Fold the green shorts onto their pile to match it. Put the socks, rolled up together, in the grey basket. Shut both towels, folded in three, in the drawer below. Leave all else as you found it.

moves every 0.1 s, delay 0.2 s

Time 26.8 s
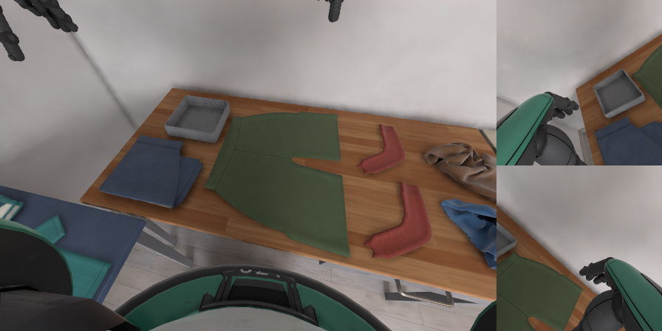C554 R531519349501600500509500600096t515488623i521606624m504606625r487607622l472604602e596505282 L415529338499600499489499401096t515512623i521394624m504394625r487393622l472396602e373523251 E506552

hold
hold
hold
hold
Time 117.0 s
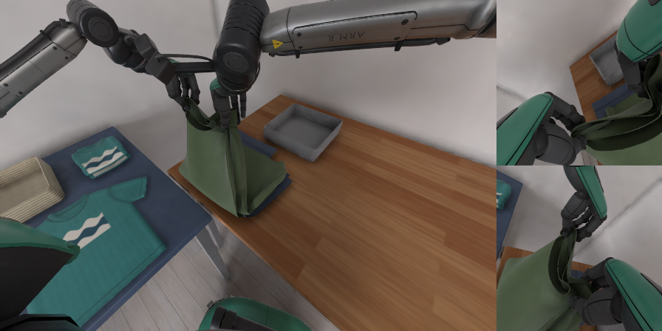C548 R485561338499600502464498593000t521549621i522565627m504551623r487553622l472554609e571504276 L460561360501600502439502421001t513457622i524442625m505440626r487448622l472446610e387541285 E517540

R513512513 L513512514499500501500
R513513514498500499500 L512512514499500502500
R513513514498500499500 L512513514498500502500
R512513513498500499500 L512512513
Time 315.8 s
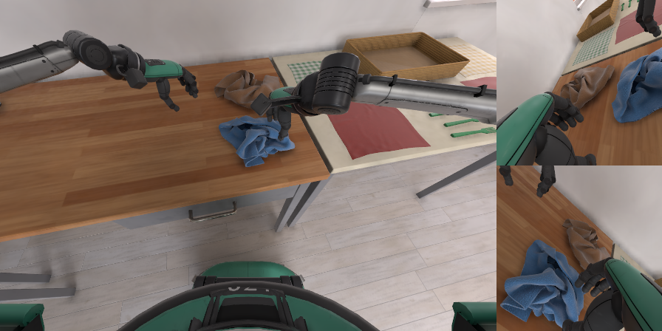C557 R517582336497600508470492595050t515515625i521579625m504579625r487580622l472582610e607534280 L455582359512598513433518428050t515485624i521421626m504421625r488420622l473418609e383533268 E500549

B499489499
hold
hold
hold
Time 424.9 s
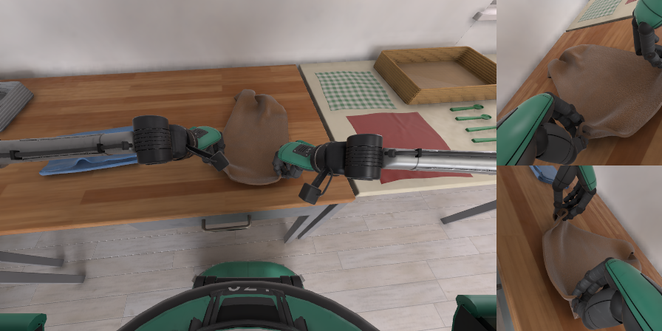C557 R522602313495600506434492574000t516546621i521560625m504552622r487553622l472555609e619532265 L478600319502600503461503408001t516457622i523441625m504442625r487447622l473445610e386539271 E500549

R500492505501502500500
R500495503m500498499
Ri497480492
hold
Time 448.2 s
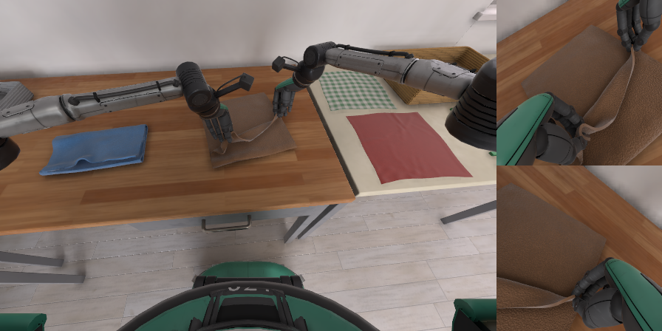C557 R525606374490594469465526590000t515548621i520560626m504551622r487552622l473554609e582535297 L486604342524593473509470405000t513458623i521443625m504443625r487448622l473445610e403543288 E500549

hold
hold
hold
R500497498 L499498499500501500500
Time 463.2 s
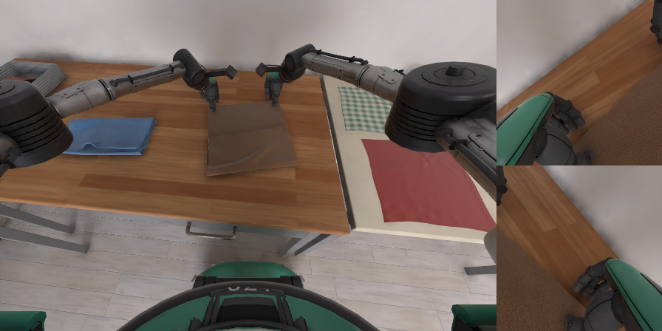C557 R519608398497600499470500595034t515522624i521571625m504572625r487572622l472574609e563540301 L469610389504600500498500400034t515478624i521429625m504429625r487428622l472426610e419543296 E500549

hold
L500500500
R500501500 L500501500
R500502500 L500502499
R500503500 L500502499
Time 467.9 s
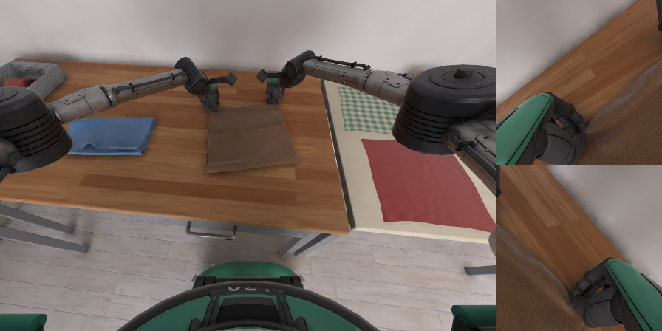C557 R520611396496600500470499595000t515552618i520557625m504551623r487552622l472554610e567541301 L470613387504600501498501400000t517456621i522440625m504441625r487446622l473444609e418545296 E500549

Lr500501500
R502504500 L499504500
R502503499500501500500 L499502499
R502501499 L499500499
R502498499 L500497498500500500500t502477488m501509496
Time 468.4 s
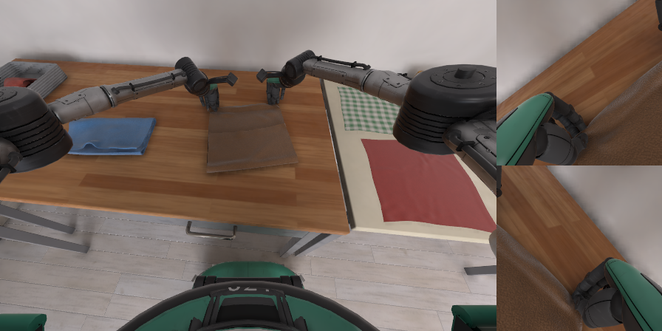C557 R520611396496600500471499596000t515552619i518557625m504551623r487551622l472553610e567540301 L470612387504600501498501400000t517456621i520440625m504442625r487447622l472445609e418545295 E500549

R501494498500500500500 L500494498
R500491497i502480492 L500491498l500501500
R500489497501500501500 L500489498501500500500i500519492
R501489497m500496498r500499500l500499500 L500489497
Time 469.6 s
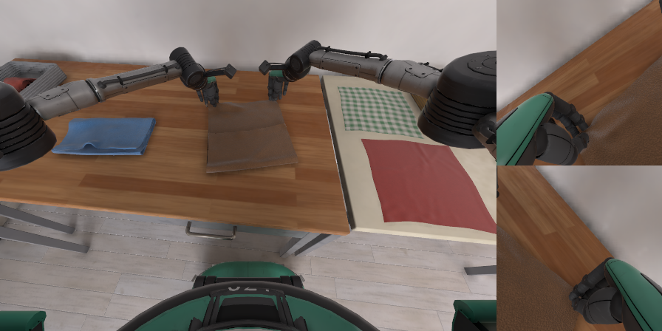C557 R520604394494600501471498596000t515548624i522555627m504549626r487548622l472549610e573536300 L470606385505600502498502400000t518456621i523440626m505442625r487447622l472445609e414542294 E500549

R500500503t500491500i500502499m500507500r500506500l500507500
R500500504t500496500i500503499m500502499r500503500
R500500505t500496500i500507500m500505500r500506500l501505500
R500500506i500502499m500502500r500503500l500504500
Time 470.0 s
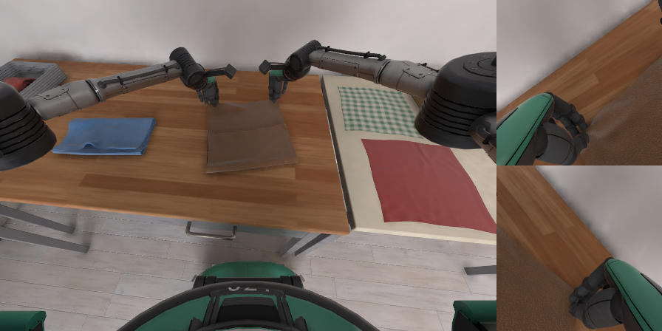C557 R521604395494600501471498596000t515539624i521552626m504554625r487554622l472557610e572537300 L470606385505600502498502400000t518456621i523440626m505442625r487447622l472445609e414542294 E500549

R500502505501500500500t500496500i500505499m500505500r500505500l500505500
R499504505m500502500r500503500l500502500
R500505505501501499500t501495500i500506500m500505500r500506500l500504500
R499505504t501497500m500503500r500503500l500502500
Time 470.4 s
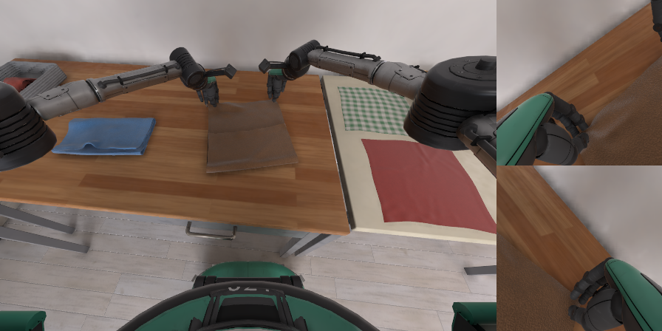C557 R520605398494600501471497596010t514534624i521559625m504560625r487560622l472562610e569538301 L470606385505600502498502400000t518456621i523440626m505442625r487447622l472445609e414542294 E500549

R499505502501501499500t500495500i500506500m500506500r500506500l500506500
R500504501t500491500i500509500m500510500r500509500l501509500
R500503500t500489500i500511500m500511500r500510500l501510500
R500503500r500508500l500508499
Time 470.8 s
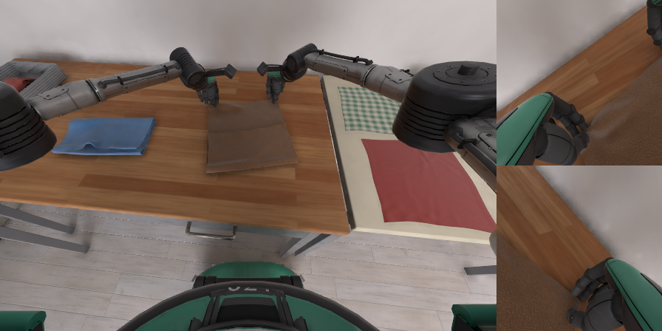C557 R520607399496600502472497596020t515530624i521564625m504564625r487565622l472567610e566540301 L470606385505600502498502400000t518456621i523440626m505442625r487447622l472445609e414542294 E500549

hold
Rt500498500
Rl500501500
hold
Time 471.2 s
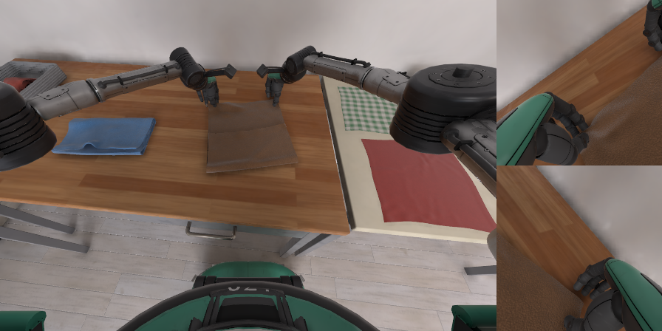C557 R520608399496600502472497596040t515520624i521574625m504574625r487575622l472577609e566540301 L470606385505600502498502400000t518456621i523440626m505442625r487447622l472445609e414542294 E500549

hold
R500501500
R500503500
hold
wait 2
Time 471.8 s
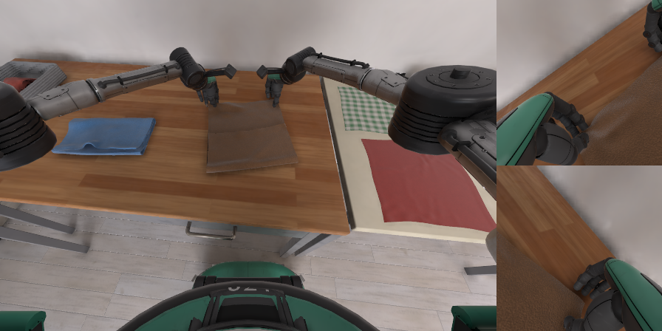C557 R520609399496600502472497596040t515519624i521574625m504574625r487575622l472577609e565541301 L470606385505600502498502400000t518456621i523440626m505442625r487447622l472445609e414542294 E500549

R501500500
R501501500
R500502500
R499503500
R500503500
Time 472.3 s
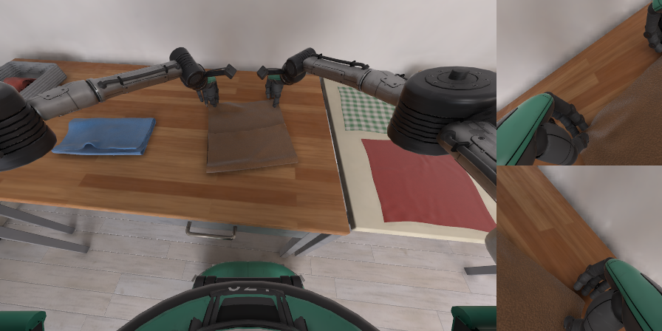C557 R520609399496600502472497596040t515519624i521574625m504574625r487575622l472577609e565541301 L470606385505600502498502400000t518456621i523440626m505442625r487447622l472445609e414542294 E500549

R500503500
hold
hold
R500503500
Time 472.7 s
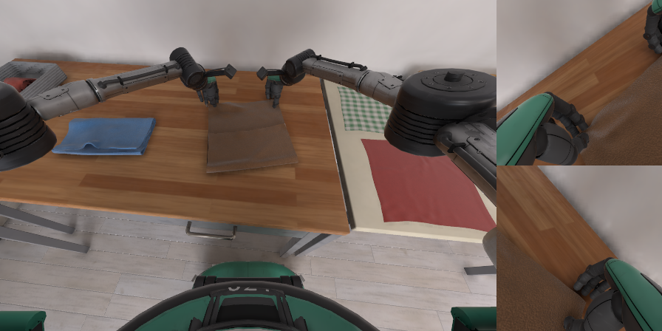C557 R520610400496600502472497596040t515519624i521574625m504574625r487575622l472577609e564542301 L470606385505600502498502400000t518456621i523440626m505442625r487447622l472445609e414542294 E500549

hold
hold
R500504500t501501500
hold
R500503499
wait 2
R500503500
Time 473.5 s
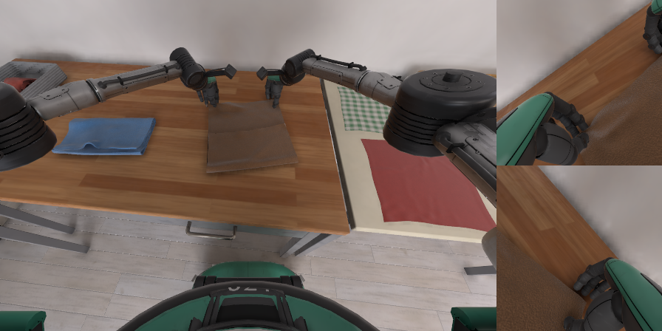C557 R520610400496600502472497596040t515519624i521574625m504574625r487575622l472577609e564542301 L470606385505600502498502400000t518456621i523440626m505442625r487447622l472445609e414542294 E500549

R500503500498500499500
R500503501496500499500t501503500i500498500m500498500r500498500l500498500
R499503501497500499500t500504500m500499500r500494500l500494500
R499503500t500502500m500498500r500498500l500498500
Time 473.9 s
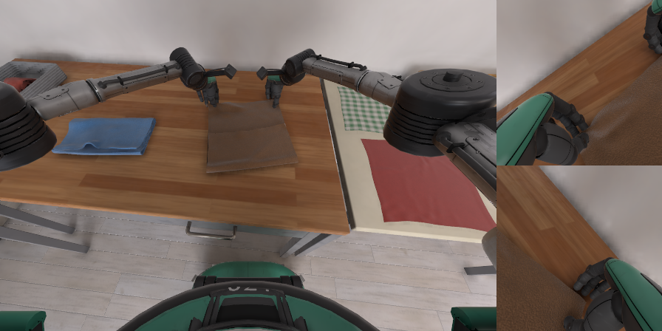C557 R520610400496600500472499596040t515520624i521574625m504574625r487575622l472577609e561542301 L470606385505600502498502400000t518456621i523440626m505442625r487447622l472445609e414542294 E500549

Rt500504500i500498500r500495500l500495500 L500499500
Rt501509498i500495499m500497499
R501503500t501511498i500494499r500496500l500496500
Rt501508499r500497500l500497500
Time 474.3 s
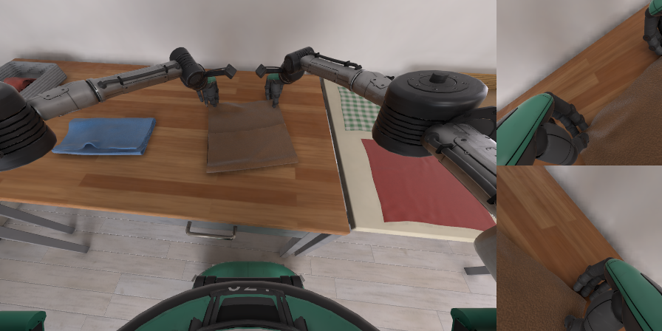C557 R520610400497600498472501596036t515521624i521572625m504572625r487570622l472572609e560543301 L470606385505600502498502400000t518456621i523440626m505442625r487447622l472445609e414542294 E500549

R500503500t500502500i500499500
R500503500t500499501m500499501r500498500l500498500
Rt500498501i500501501l500498500
R501504500t501500500m500499500r500498500
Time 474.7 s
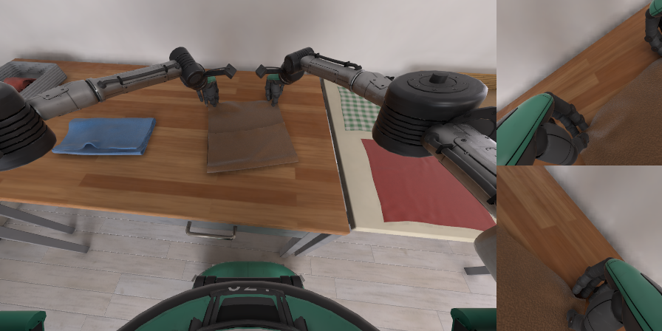C557 R520610400497600498472501596025t515528623i521567625m504569625r487565622l472567609e560543301 L470606385505600502498502400000t518456621i523440626m505442625r487447622l472445609e414542294 E500549

Ri500499500m500498500r500498500l500498500
Rt500502500i500498500r500498500
Rt501507499i500495499m500497500
Rt501511498i499494498m501496499
Ri499494499r500499500l500498500
Rt501509498i500496499m500497499r500498500
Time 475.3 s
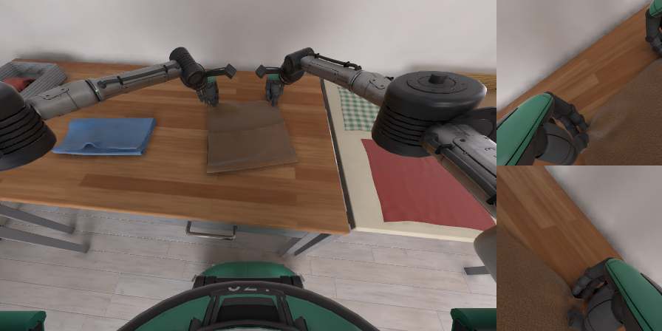C557 R520610400497600498472501596021t515530623i521564625m504567625r487563622l472565609e560543301 L470606385505600502498502400000t518456621i523440626m505442625r487447622l472445609e414542294 E500549

Rt501508497i500495499m500497499l500498500
Rt501511497i500494498m500496499r500498500l500498500
Rt502515495i500491498m500495499r500498500
Rr500498500l500498500
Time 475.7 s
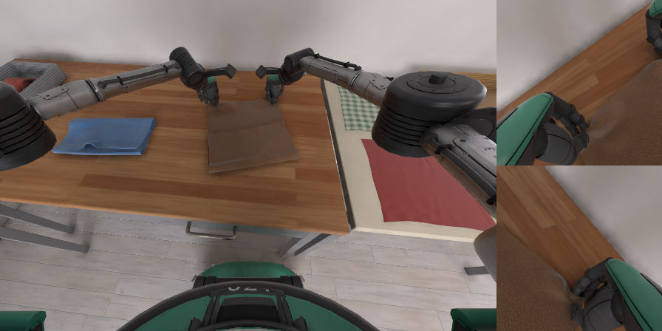C557 R520611400497600498472501596008t516539621i521560624m504562624r487561622l472563609e560543301 L470606385505600502498502400000t518456621i523440626m505442625r487447622l472445609e414542294 E500549

R501503500m500497500r500498500l501498500
Rt501508497i499493498r500497500l501497500
Rt501505499i499495499m500498500
R500504500t501506499i499494499m500498500r500498500l500498500
Rt501508498i500493498m500497500r500498500l500498500
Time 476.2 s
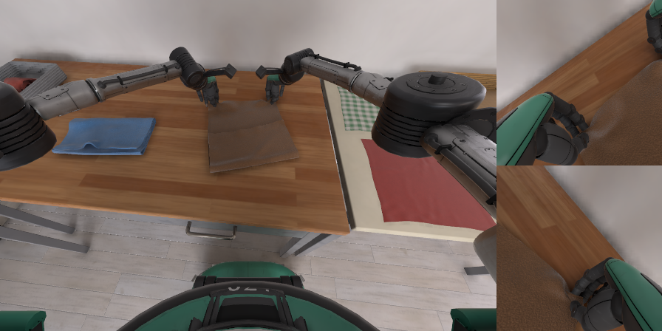C557 R520611400497600499472501596003t516541621i521559624m504559624r487558622l473560609e560543301 L470606385505600502498502400000t518456621i523440626m505442625r487447622l472445609e414542294 E500549

R501504499t501512496i500491497m500496499r500498500
Rt502517493i499488496m500494498r500498500l500498500
Rt503520491i499486495m500493498
Rt503524489i499484494m500492497r500499500
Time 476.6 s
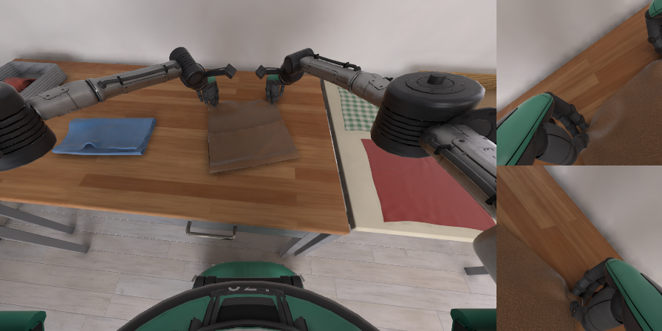C557 R520611400497600499472500596003t516541622i521559625m504559625r487556622l473558609e560543301 L470606385505600502498502400000t518456621i523440626m505442625r487447622l472445609e414542294 E500549

Rt504525488i499483493r500499500l500499500
Rt504525487i499482493m501492496r500498500l500498500
R501504500t504525487m501491496
hold
Rt504526487i499481492r500499500l500499500
Rm501490496
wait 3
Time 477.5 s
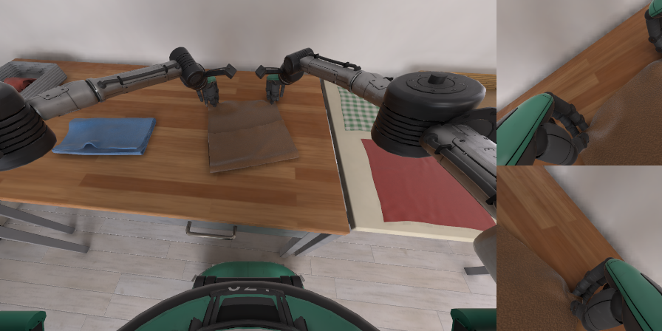C557 R520611400497600499472500596001t515542622i518558625m504557625r487552622l472554609e560543301 L470606385505600502498502400000t518456621i523440626m505442625r487447622l472445609e414542294 E500549

R502501499
R502498498500499500500 L500499500
R502494497 L501497499
R502489496500498501500 L501495497
R502485494500498501500 L501493495
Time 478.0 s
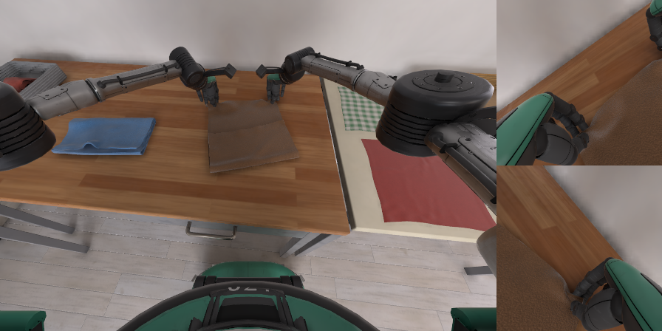C557 R520610399497600499471500596001t515542622i518558625m505557625r487552622l472554609e561542301 L470605385505600502498502400000t518456621i523440626m505442625r487447622l472445609e414542294 E500549

R501483493501498501500 L501492495500499500500
R501483492501497501500 L501492495
R502484492500497501500 L502491494
R502484491501498501500 L501490493500500499500
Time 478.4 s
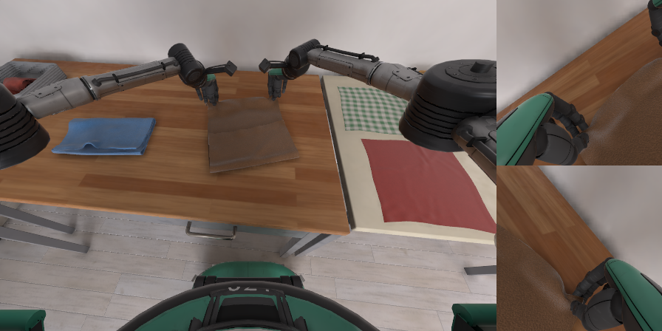C557 R521604397496600500468499595001t515542622i518558625m505557625r487552622l472554609e569539301 L470603383505600502499502400000t518456621i523440626m505442625r487447622l472445609e413541294 E500549

R502484490 L502488491501500499500
R502484490502499501500 L502486489502500500500
R502484489e517488495 L502485488502500500500
R502484488502500501500e518487494 L503485488502500500500
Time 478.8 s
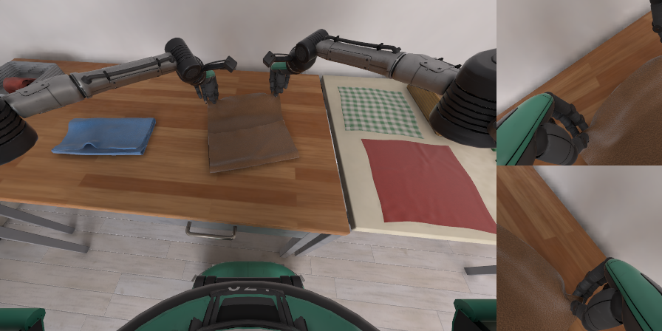C557 R522596392494600502466496594001t515542622i518558625m505557625r487552622l472554609e579534298 L471597379505600504499504400000t518456621i523440626m505442625r487447622l472445609e409539292 E500549

R502486487502500501500e518489493 L503485487502500500500
R503488486502499501500 L503486486502500500500
R503490486502499501500 L503488486502500500500
R503493485502499501500 L503491485502500500500
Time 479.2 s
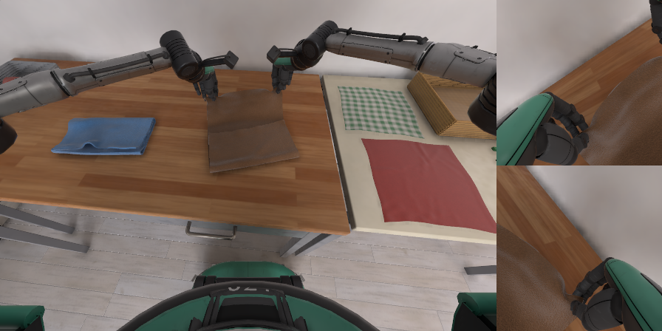C557 R522590388493600505465493594000t515542622i518558625m505557625r487552622l472554609e584530296 L472591375505600507499507400000t518456621i523440626m505442625r487447622l472445609e406537290 E500549

R503494485502499501500 L503494485503500500500e492496495
R503494484502500501500 L503495484503500500500
R503495483503500502500 L503495483503500500500
R504496482503499502500 L504496481503500500500
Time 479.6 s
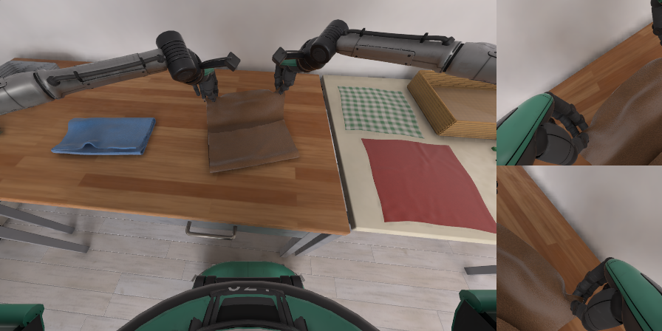C557 R524587381492599508465489593000t515542622i518558625m505557625r487552622l472554609e592527293 L473588369505599511500512401000t518456621i523440626m505442625r487447622l472445609e402536288 E500549

R504496481503499501500 L504497481503500500500
R503496481503499501500 L504497481503500500500
R503497481502499501500e514497488 L504498481503500500500
R504498482502500501500 L504499482503501500500
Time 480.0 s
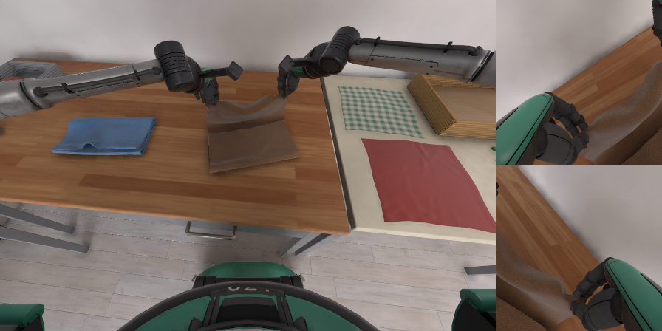C557 R525585374490599513464484592000t515542622i518558625m505558625r487552622l472554609e599527287 L475586361505599516500516401000t518456621i523440626m505442625r487447622l472445609e398536285 E500549

R504498482503500501500 L503499482503500500500
R503502482503500501500 L504501482503500500500
R503502483503499502500r500499500 L504502483504500500500
R504505483504499502500 L503505484504500500500
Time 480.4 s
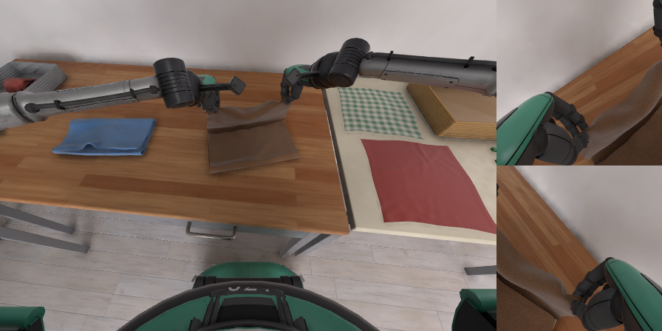C557 R527585366488598517464479591000t515542622i518558625m505558625r487552622l472554609e606527282 L476586353506598521500521402000t518456621i523440626m505442625r487447622l472445609e396537283 E500549

R504507483504500502500 L503508483504500500500
R503509483504500501500 L504509483504500500500e498504498
R503511483503500501500 L504511483504500501500
R503512484503500502500l500499500 L503512485504500501500
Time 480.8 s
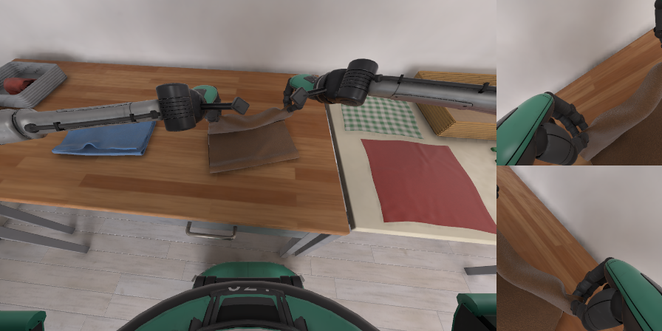C557 R529587359485596523465473590000t515543622i518558625m505558625r487551622l472554609e611530276 L478588346506596527500527404000t518456621i523440626m505442625r487447622l472445609e394539281 E500549

R503511485504500502500 L503512485504500500500
R503512486504500501500 L502512486504500500500
R502512487503500501500t504526487 L502513487503500500500
R502513488502500501500e504506492 L502513489503500500500
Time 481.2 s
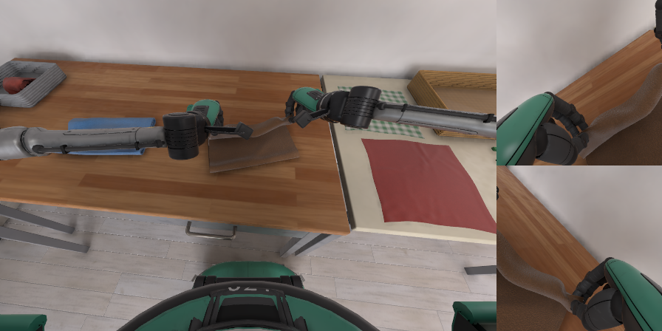C557 R530592353483594528465467588000t515543622i518558625m505558625r487551622l472553609e615534271 L479593340505594533500533406000t518456621i523440626m505442625r487447622l472445609e394542280 E500549

R502514489502500501500e504505493 L502514489503501500500
R502514490502500501500 L502514491
R502513492502500501500 L502513492502500500500i497520492
R502510495 L502509495
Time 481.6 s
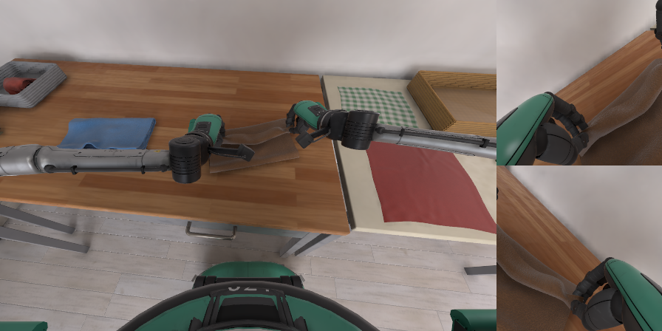C557 R531598348482593532466464587000t515543622i518558625m505558626r487551622l472553609e617537267 L480598335506593537499537407000t518456621i523440626m505442625r487447622l472445609e394546279 E500549

R501507496501500500500i502480492 L501507496501500500500r500501500
R500503498
Rm500489495 Lm500510496
hold
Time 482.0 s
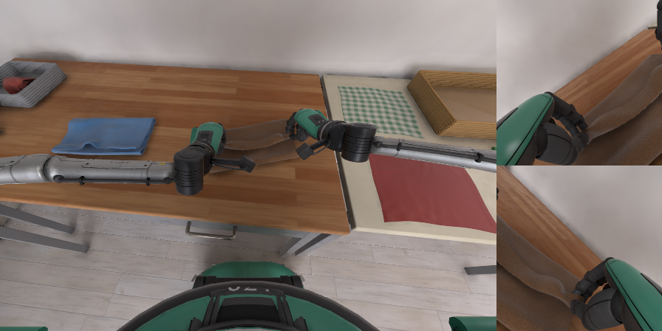C557 R531601346481592534466462586000t517543622i524557626m505558626r487551622l472553609e618540265 L481602333506592539499539408000t518456621i522440626m505442625r487448622l472445609e394549278 E500549

Lt502477488
Rt501527486i495482492
Ll500501500
hold
R500500499i497481492 L500501499
R500501498501500501500 L500502498501500500500
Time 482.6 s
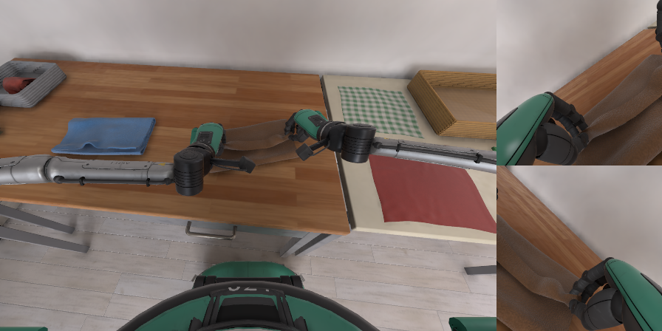C557 R531601346481592534466462586000t517543622i523557626m504558626r487551622l472553609e618540265 L480602333506592539499539408000t518456621i522440626m504443625r487448622l472446609e394549278 E500549

R500502497 L500503496
R500503496501499500500r500499500l500499500 L501503495501500500500t502476488e502500501
R500504495502499500500 L501504495501500501500
R500505495 L501505496502500501500
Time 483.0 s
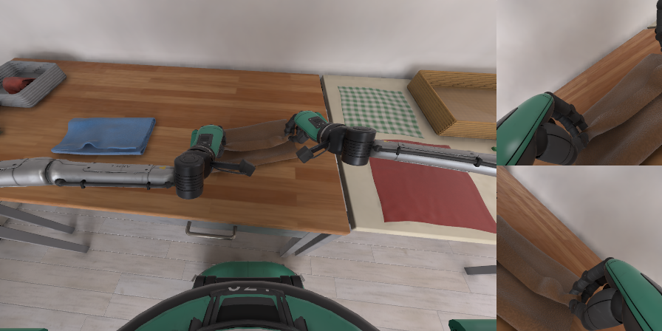C557 R531602345481592535466461586000t518542622i524557626m504558626r487551622l472553609e618541265 L480603332506592539500540408000t518456621i522440626m504443625r487448622l472446609e394550278 E500549

R500505496 L500507496501500500500i497521492r500501500
R500504496 L500505496
R500504497m501488495 L500504497
R500503498 L500503498i500522491
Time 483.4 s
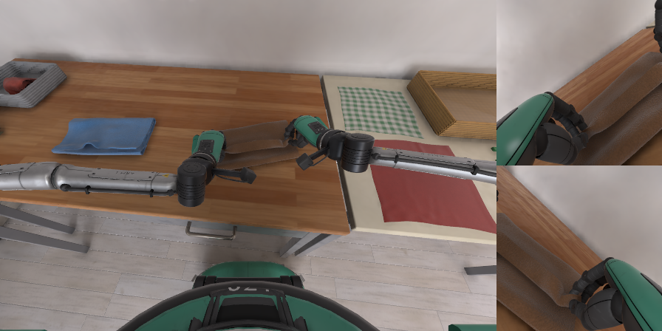C557 R531605343480591536466459585000t518542622i524557626m504558626r487550622l472552609e618542263 L481606330505591541499541409000t516455622i519439626m504442625r487448622l472446609e395551278 E500549

Lm501510495
hold
Ri496481492
hold
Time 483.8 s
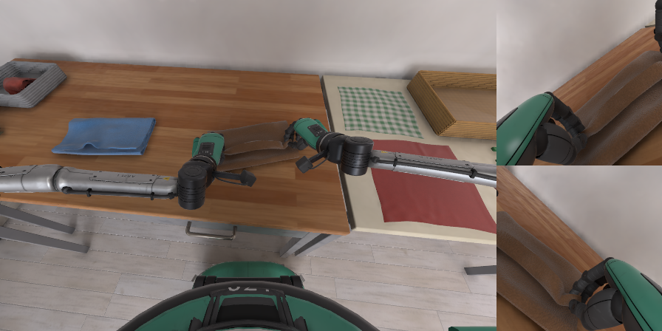C557 R531606343480591536466459585000t518542623i523557626m504558626r487550622l472552609e618543263 L481607330505591541499541409000t515456622i516440626m504443625r487449622l472446609e395552278 E500549

hold
R501499499499500500500t501525488i496483493m500490495r500501500l500501500 L501499499499500500500t504478489i504521492m500509496r500499500
R501498497498500500500t499513495i497490496m500494497r500504500l500504500 L501498497498500500500t502490496i504514495m500505498r500496500l500496500
R501498496497501499500t498496501i499501499m500502499r500507500l499508500 L501498496497500500500t500506502i503503499m500498500r500492500l500492500
R501498496497501499500t499493501m500501499r500508500l500506500 L501498496497500500500t498510503i500501499r500492500l500494500
R501498496497500499500t499486501i500506499m500507499r500511500l500509500 L501499497497500500500t498516502i500495499m500493499r501492500l500493500
R501499496497500499500t499491501i500503500m500502500r500504500l501504500 L501499497497500500500t498510502i500498500m500498500r500497500l500497500
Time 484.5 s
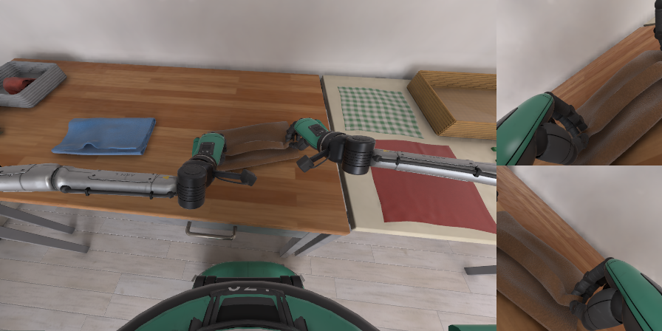C557 R532605342481592534466462586002t516541623i521558626m504558626r487554622l472556609e619542263 L481606329505592538499539408001t517457622i521440626m504442626r487445622l472443609e395551278 E500549

R500499497498500499500t499491501i500507500m500506500r500507500l500508500 L501499496497500500500t499508500i500494500m500494500r500494500l500492500
R500499497498500499500t500497500i500503500m500503500r500504500l500505500 L501498496497500500500t500502500i500498500m500498500r500497500l500496500
R500498496497500499500t500495500i500507500m500507500r500508500l500508500 L501499496497500500500t500505500i500493500m500493500r500492500l500492500
R501498496497500499500t500499500i500502500m500502500r500503500l500503500 L501499497497500500500t500501500i500498500m500498500r500498500l500498500
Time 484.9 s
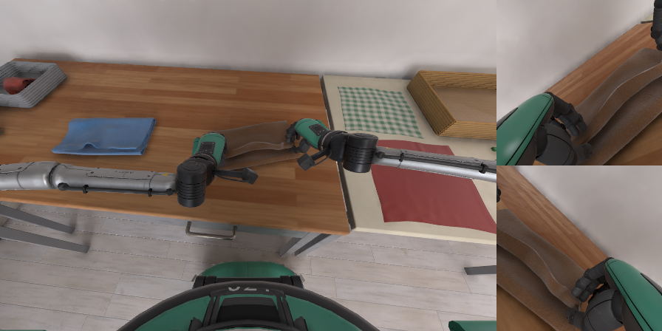C557 R532605340482594530466465587019t515529624i521563625m504563625r487562622l472564609e619541263 L482606327505594534499535406019t515471625i521437625m504437625r487438622l472436609e395551278 E500549

R501499497497500499500t500495500i500506500m500506500r500506500l500506500 L501499497497500500500t500506500i500494500m500494500r500494500l500494500
R501499497497500499500t500498500i500502500m500502500r500502500l500502500 L501498496497500500500t500501500i500499500m500499500r500499500l500499500
R500499496497500499500t500495500i500505500m500505500r500505500l500505500 L501498496497500500500t500506500i500494500m500495500r500494500l500494500
R500498496497500499500t500498500i500502500m500502500r500502500l500502500 L501498497497500500500t501502500i500498500m500499500r500498500l500498500
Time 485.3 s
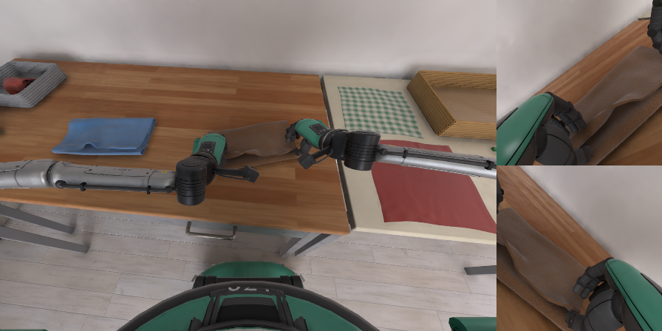C557 R532604339484595526465470589030t515525624i521569625m504569625r487570622l472572609e619539263 L482606325505595530499530405030t515475625i521431625m504431625r487431622l472428609e395550279 E500549

R500498497498500499500t500495500i500505500m500504500r500504500l500505500 L501498497497500500500t501505500i500495500m500495500r500495500l500495500
R501498497498500499500t500497500i500502500m500502500r500502500l500502500 L501498497497500500500t500502500i500499500m500498500r500499500l500499500
R501498497497500499500t500495500i500504500m500504500r500504500l500504500 L500498497497500500500t500505500i500496500m500495500r500495500l500496500
R501498497497500499500 L500498497i500497500r500497500
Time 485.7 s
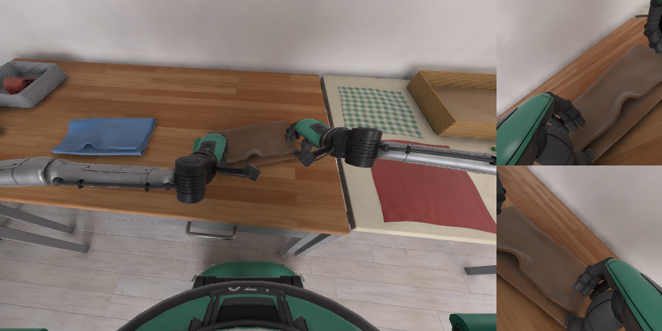C557 R532604337485596523465474590036t515521624i521573625m504573625r487573622l472575609e619538263 L482605324505596526499526403036t515479625i521428625m504428625r487427622l472425609e395550279 E500549

R500498498 L500499498499500500500
hold
hold
hold
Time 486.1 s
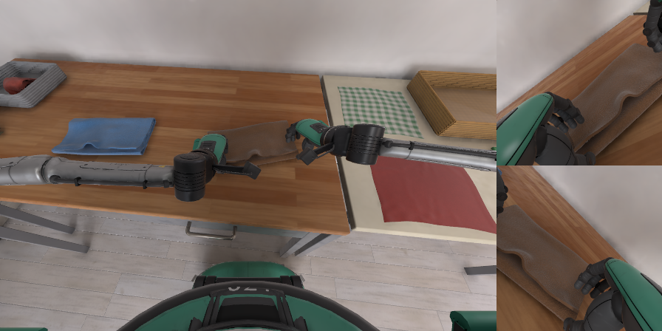C557 R533603336486597519465477591045t514517624i521577625m504577625r487577622l472579609e620537263 L483605323505597523499523403045t515483625i521424625m504423625r487423622l472421609e395549279 E500549

R501494500 L500494500e500494502
R501488500 L500488500
R502483500 L499482501
R503481499 L499481503i500499500r500499500l500499500
